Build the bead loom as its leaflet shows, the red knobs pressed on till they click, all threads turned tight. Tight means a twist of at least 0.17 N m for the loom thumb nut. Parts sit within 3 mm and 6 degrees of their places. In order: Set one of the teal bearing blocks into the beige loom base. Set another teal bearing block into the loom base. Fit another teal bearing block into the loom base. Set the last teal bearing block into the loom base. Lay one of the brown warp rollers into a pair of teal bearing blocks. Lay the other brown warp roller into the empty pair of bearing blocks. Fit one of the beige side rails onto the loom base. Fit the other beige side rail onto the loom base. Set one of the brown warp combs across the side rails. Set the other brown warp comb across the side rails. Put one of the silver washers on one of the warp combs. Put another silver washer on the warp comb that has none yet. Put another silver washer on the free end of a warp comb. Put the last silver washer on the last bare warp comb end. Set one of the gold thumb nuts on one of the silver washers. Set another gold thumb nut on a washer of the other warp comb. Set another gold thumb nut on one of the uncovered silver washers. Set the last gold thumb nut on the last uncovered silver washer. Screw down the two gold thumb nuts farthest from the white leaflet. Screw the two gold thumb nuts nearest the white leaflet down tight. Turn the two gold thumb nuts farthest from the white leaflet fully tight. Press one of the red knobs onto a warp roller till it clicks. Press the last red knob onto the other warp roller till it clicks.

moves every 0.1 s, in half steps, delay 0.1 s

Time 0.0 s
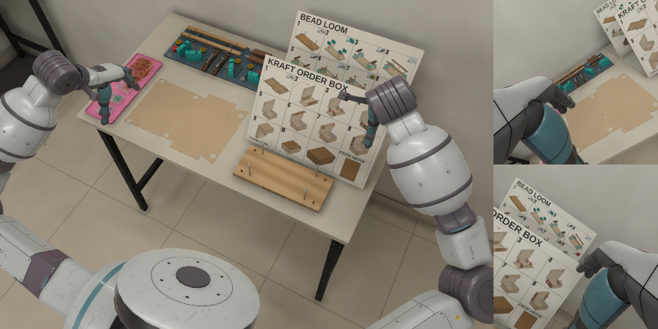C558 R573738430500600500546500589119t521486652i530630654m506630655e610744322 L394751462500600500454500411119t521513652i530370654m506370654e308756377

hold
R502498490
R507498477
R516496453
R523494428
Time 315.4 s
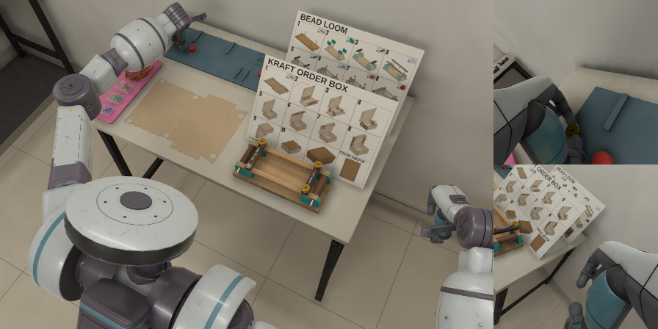C558 R600755366500600500513500599015t524533633i526583635m508554593e574740238 L415815587499600501553501415008t525463632i527424634m508446588e359756471

R459518526500488500500 L503458489500508500500m500500496e483476498
R437528543500482500500 L507430476500516500500e465464494
R419534552500476500500 L513402461502526499500t501492497m500499497e446458488
R410538557500474500500 L518392448502536499500e434460483
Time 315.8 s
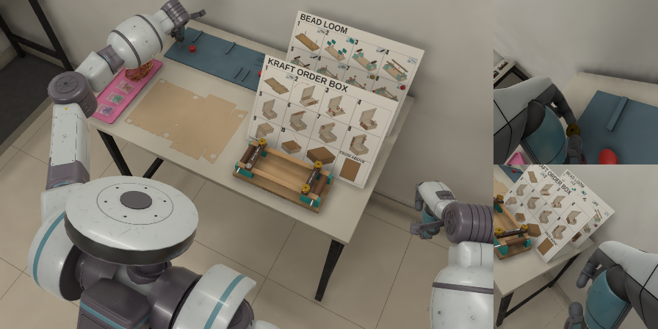C558 R592758371500600500505500600015t524533633i526583635m508554593e576741240 L416807585499600501548501412007t524463632i526424635m509446582e355752470

R407540559500474500500 L525398432500542500500e433464481
R406542561500472500500 L533418417500542500500m500499498e431474476
R410542561500472500500 L540450400498542501500e432486475
R410540561501474502500 L546474385497542499500e434494474
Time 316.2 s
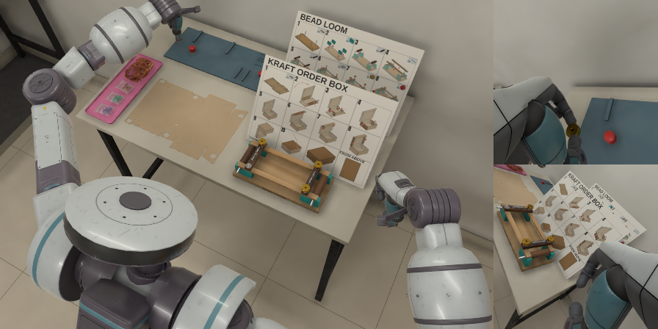C558 R576766382500600499489501599015t524533633i526583635m508554593e582746251 L420789574499600502526503404008t524463632i526424635m509445580e342745466

R408544558501474502500 L550496376496542500500e442506476
R408544558503474501500 L552498373497544499500e447504476
R411548558502472499500 L554502372497544499500e455504479
R411546558500472500500 L554500372496542500500e463502481
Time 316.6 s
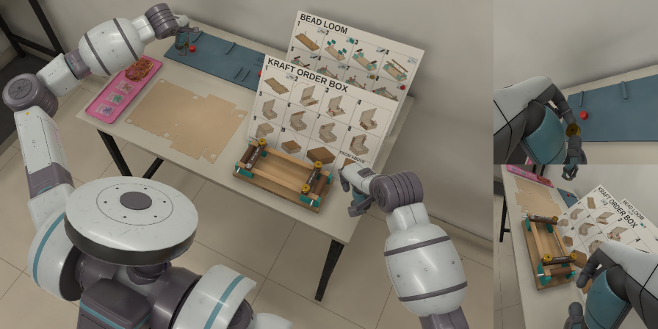C558 R557774394501600500470501595015t524533633i526583635m508554593e589753266 L429784551499600503497503400008t524463632i526424635m509444578e329745461

R413548557500474500500 L555502373496542500500e475502486
R416544556501474502500 L558502374496544500500e478502489
R427540546501478502500 L557504373496544500500e487502493
R447526533503484501500 L558502374496542500500e495504498
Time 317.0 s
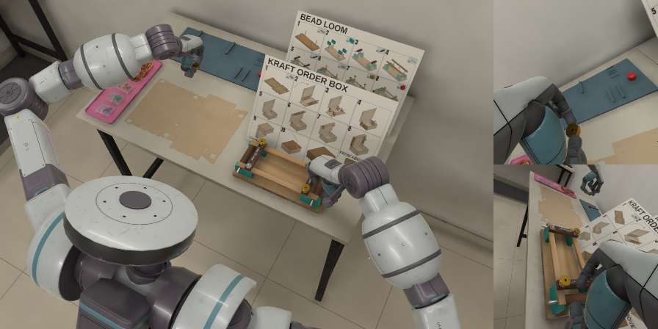C558 R537785407501600500450500587015t524533633i526583635m508554593e593761286 L442784522499600502464502407008t524463632i526424635m509444578e323745458

R469514519502492499500 L560500373497542499500e503498501
L561502371497544499500
L561496372497544499500
L561504375496542500500
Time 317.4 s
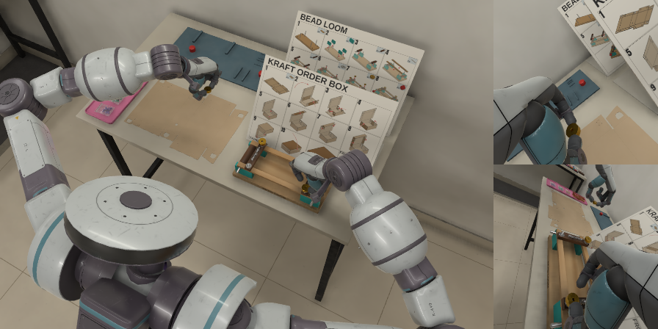C558 R529789412501600500444500583015t524533633i526583635m508554593e594765295 L452785500499600502441501419008t524463632i526424635m509444578e323745458

L564502378497542499500e532500517
R501500502 L566502377497544499500e540492520
L565502375497544499500e548494522
L567500374499544498500e561496525
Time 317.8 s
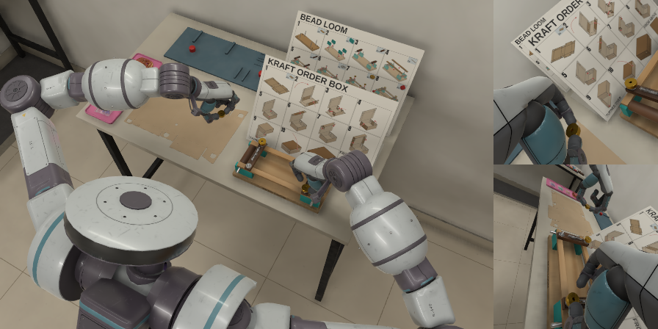C558 R529789412501600500444500583015t524533633i526583635m508554593e594766295 L466785472500600501418500443008t524463632i526424635m509444578e330745461

L565504379500542500500e569500527
L564508387500540500500e573502527
L557522402497538499500e570508522
L545534422497532499500
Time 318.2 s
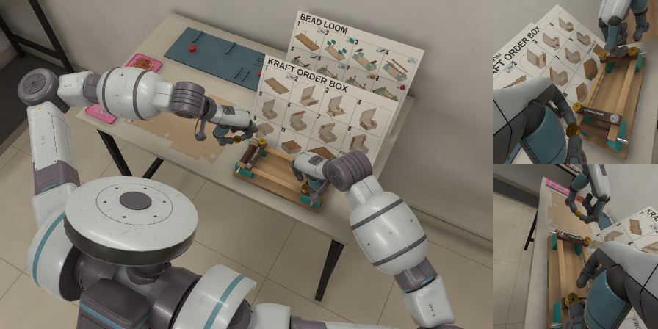C558 R529789412501600501444500583015t524533633i526583635m508554593e594765295 L479785447500600502405500469008t524463632i526424635m509444578e343744467

L531538447497524499500
L516532471497514499500
L508522489
L503510496500502500500
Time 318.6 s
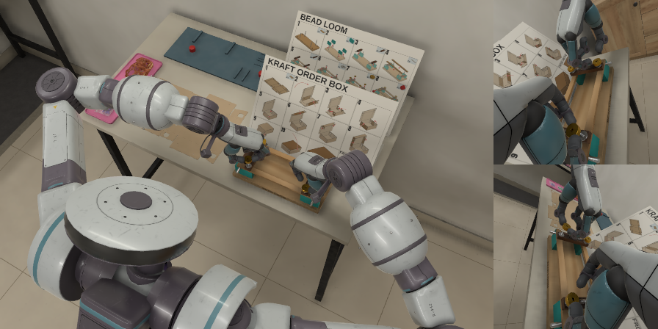C558 R529789412501600501444500583015t524533633i526583635m508554593e594766295 L486792435500600501401500487008t524463632i526424635m509444578e352748469

hold
hold
hold
L498500501499500498500
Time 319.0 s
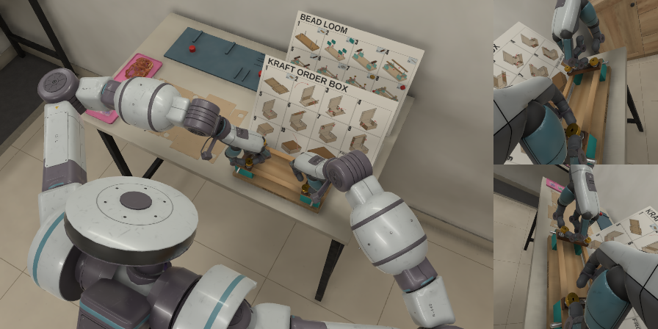C558 R529789412501600501444500583015t524533633i526583635m508554593e594766295 L487793435500600501401500488008t524463632i526424635m509444578e352749470

hold
hold
L499500498
L499504498
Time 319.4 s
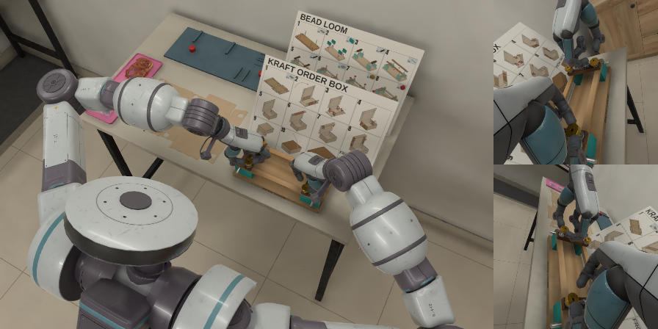C558 R529789412501600501444500583015t524533633i526583635m508554593e594766295 L486793435501600501401501488008t524463632i526424635m509444578e351749469

L500508500
L500512500
L500512500
hold
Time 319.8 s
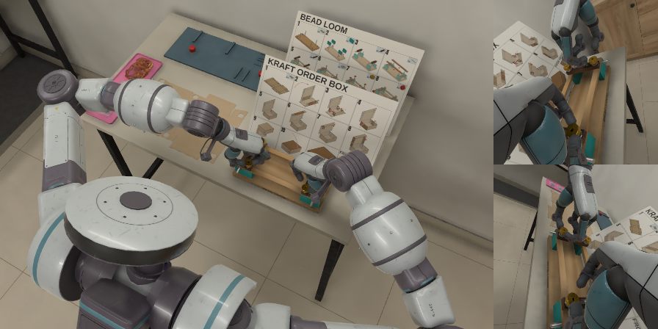C558 R529789412501600501444500583015t524533633i526583635m508554593e594766295 L486795434501600501401501488008t524463632i526424635m509444578e351750469

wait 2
Lt501493498i501508496
L500500500500502500500t501497499i501504498
Lt500501500i500500501
Li500499500
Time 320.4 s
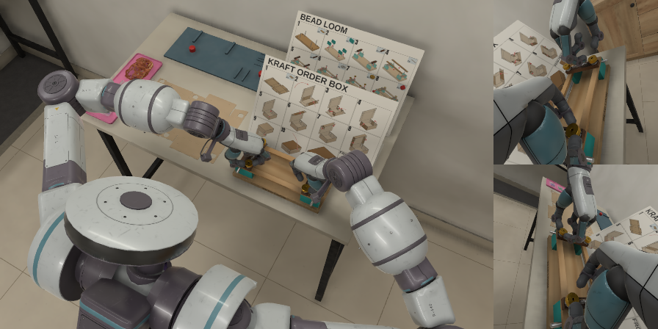C558 R529789412501600501444500583015t524533633i526583635m508554593e594766295 L486796434501600501401501488009t524463633i526423635m509444578e351750469

Lt500501500
Li500499499
Lt500502500i500498500
Lt500505500i499494500m500501503
Lt500505500m500501508
Lt500501500i500498500m500502509
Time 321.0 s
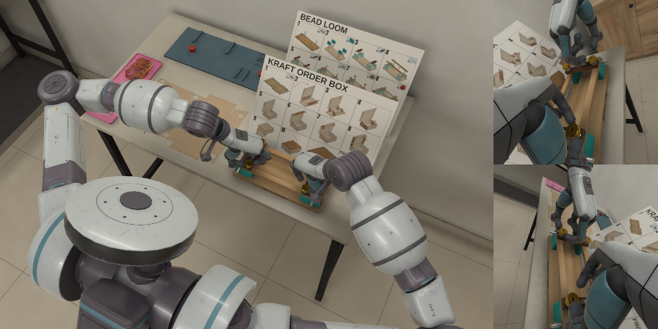C558 R529789412501600501444500583015t524533633i526583635m508554593e594766295 L486796434501600501401501489015t524467633i526419635m509445579e351750469

R500502500500488500500 Lt500497500m500501509
R500506500500468500500 Li500501500m500500506
R501510502500446500500 L500500500498498501500m500499504
R502512504498428501500 L500500500499494503500t500501500
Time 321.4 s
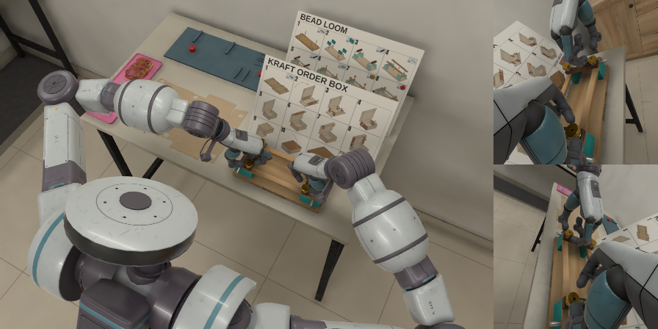C558 R529790412501600501433500574015t524533633i526583635m508554593e594766296 L486796434501600501401501488014t524466633i526417635m509446591e351750469

R502512504498418501500t500501500i500499500e497526572 L499502503499484503500t500501500
R499514503500414500500e495528580 L499502503500472500500t500498499i500503499m500500499
R496514502500414500500e492526588 L498500501500474500500t500499500i500501500m500500501
R496514500497414499500e489526594 L499500498500486500500t500498500i500502500m499500500
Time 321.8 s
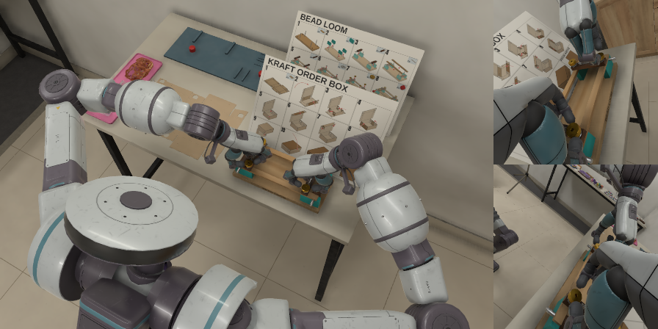C558 R529792412500600502406500533015t524534633i526583635m508554593e593772308 L486796435500600500403500478014t524467633i526418635m509446592e352750470

R496512502497422499500e486520589 Lt500500501i500499501m500500501
R496510502499436498500e486514573 Li500499500
R496508502499458498500
hold
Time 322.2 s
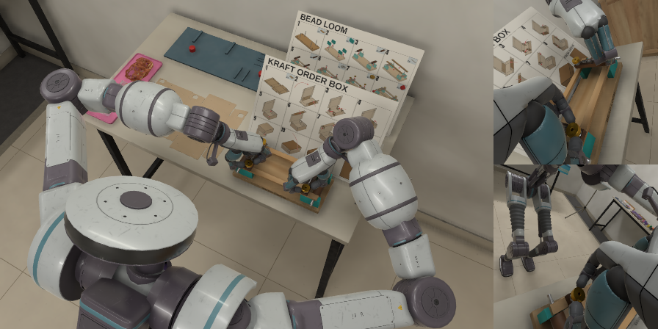C558 R529794412499600502402499480014t524534633i526582635m508554593e591776324 L486796435500600500404500472013t524466633i526418635m509446593e353749470

hold
hold
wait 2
L498500501
hold
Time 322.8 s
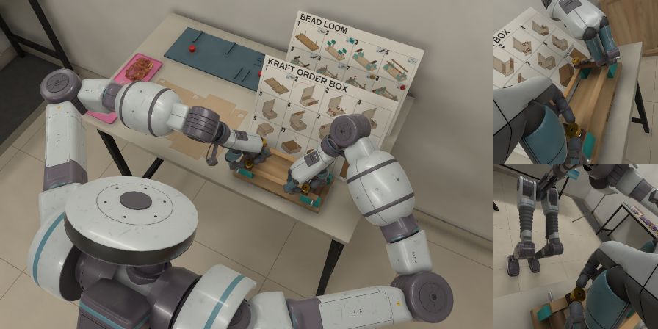C558 R528795413500600501404500472014t524534633i526582635m508554593e590777327 L486796435500600500404500472013t524466633i526418635m509446593e353750470

hold
Rt500499500 L500502500
Rt500503500i500496500 L500502500500502500500t500496500i500504500
R502500499500508500500t500501500i500499500 L500500500500508500500t500498499i500501499
R502500499500530500500t500503499i500497499m500500498 L500498500500530500500t500496499i500503499m500500497e489498497
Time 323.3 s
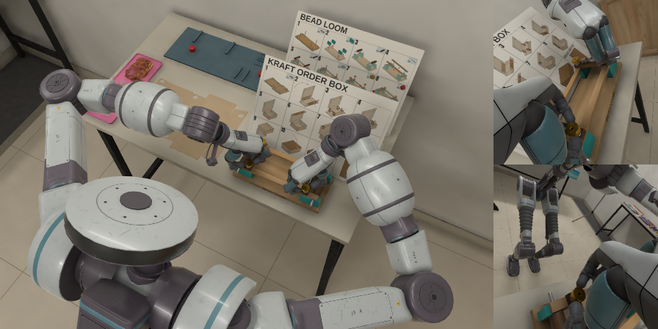C558 R528795412500600501404500472014t524534633i526582635m508554593e590777327 L486796435500600500404500472013t524465633i526418635m509446593e353750470

R504500498500554500500t500501500i500498500m500501500 L500500500500554500500t501494498i501506498m500501496
R504500498500570500500t500499501i500499500m500500501 L500498500500572500500t501493497m500501496
R504500500501578502500t500502500i500497499m500500499e512478412 L501498502497578499500i501507498m500500496
R504498500501582502500t501505498i501494497m500499496 L503498501497582499500t500494498m500500496
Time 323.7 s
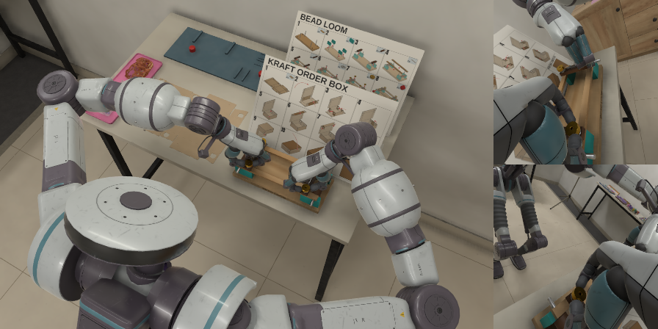C558 R529795412501600500400501504011t524536633i526580635m508555593e592775318 L486796435499600501400499505007t525461632i526421635m509446589e351751469

R504498498501584502500t501507497i501493497 L502498499500584500500i501508497m500500496e540522508
R504500498503586501500t500506498i501492497m500500496 L502498499500586500500m500500496
R504498498503588501500m500500496 L504498498498586501500t500495498i501507497m500500496e567522512
R501498497503590501500 L504500498498588501500t500496499i501506498m500500497
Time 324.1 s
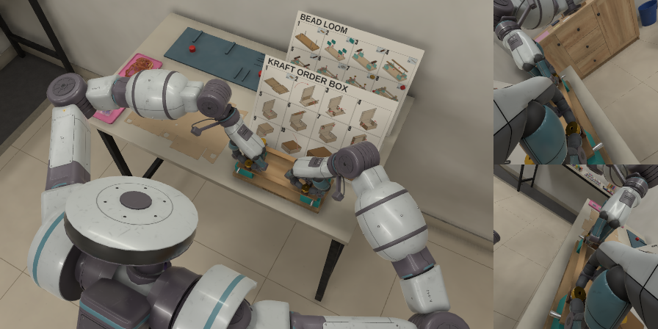C558 R529795412501600499415501552008t524538632i526579635m508554589e594770301 L486796435500600501415499553006t525460633i526421635m509446584e357756471

R502498499503578501500t500502499i500497499m500499500 L504498498500578500500t500498499i500503499m500500501
R502498499503562501500t500500499i500501500m500500503 L503500496500562500500t500500499i500499500e562508506
R500498500502514499500t501500500 L500500500501514502500t500500499m500500502
R500500500502458499500t501500500i500501500 L499500503502458504500t500500499i500499500
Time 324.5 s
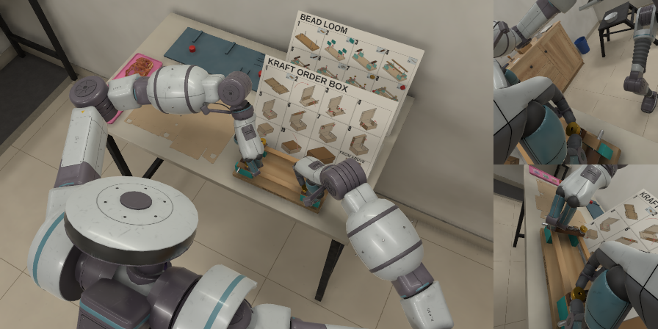C558 R530795412500600500461500592009t524537632i526579635m508553587e594766292 L487796434501600500462500592008t524462633i526420635m509446583e371760472

R498500501500420500500 L497500504501420502500t500501500i500499500e424478493
R499500503501408502500 L495500503500406500500i500499500
R499498503501406502500e496544579 L495500503500406500500
R499500503500412500500i500499499 L496500502501412497500
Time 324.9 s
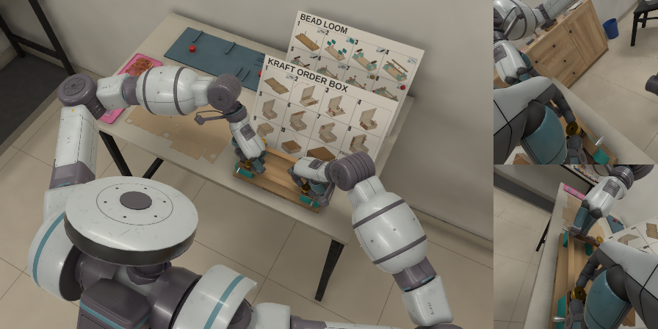C558 R530795412501600501426500568010t525537632i526581635m508554589e594769297 L486796435499600500427499568010t524463633i526418635m509446583e361756471

R496500502498416501500 L498500501501418497500
R496500502497420499500t499500501i500499500m500500504 L497500499501418497500m500500509
R496500502499420498500t499502500i500497500m500500503 L499500498502420499500t500498500i500503499e490504498
R496500500499418498500t500505499i501495499m500501499 L499500498502420499500t500495498i500505498m500499503e513544502
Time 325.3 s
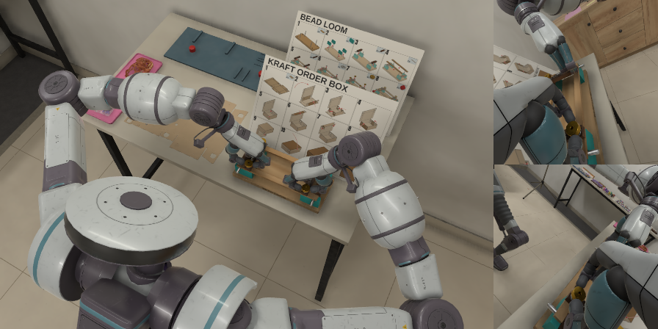C558 R529795412500600502401499515010t525537633i526581635m508554590e592777314 L486796435498600500401498515010t524463633i526418635m509447586e351750469

Rt501508497i502492497m500500496 L500500500t500492497i501508497m500500496e522574502
R501500502497510499500i501493497m500500496 L501500502501508497500e504560498
R503500501497558499500m500500496 L500498500501556497500t501493498m500500496
R504498498500580500500t500507498m500500496 L502496499502578499500m500500496
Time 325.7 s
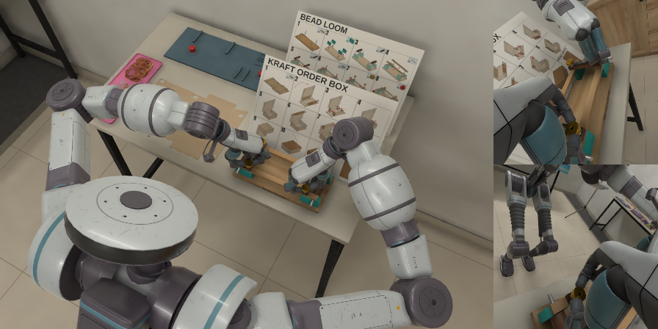C558 R529795413500600501401500485007t525539632i527579634m508554588e590779324 L486796435499600499401499486007t524461632i526421634m509446587e353761469

R504500498500586500500t500506498m500500496e513474405 L502498499502586499500m500500496
R504500498500590500500m500500496 L502500499499590498500i501508497m500500496
R504500498501590502500t501505498i501495498m500500496 L503498501497590499500i501507498m500500496
R504500498503590501500t501504499m500501497 L504498500498590501500m500499497e566520510
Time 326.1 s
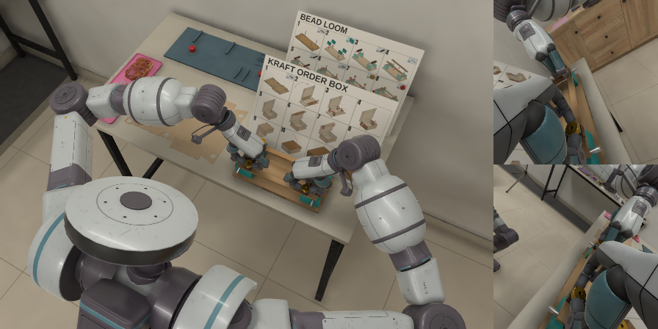C558 R529795412501600500409501542007t524540633i526579635m508554582e593774307 L486796435500600501409499542006t524460632i526420635m509446582e356765470

R502500499503590501500i501496499 L504498498500590500500t501496499i501506498
R502500499503582501500t500502499i500498499 L503498496500582500500t500498499i500503499
R500500500503566501500t499500500i500499500m500499501 L503500496501566502500t500500499i500500499m500501501e569504506
R500500500501526502500i500501500 L502500499501524502500i500499500
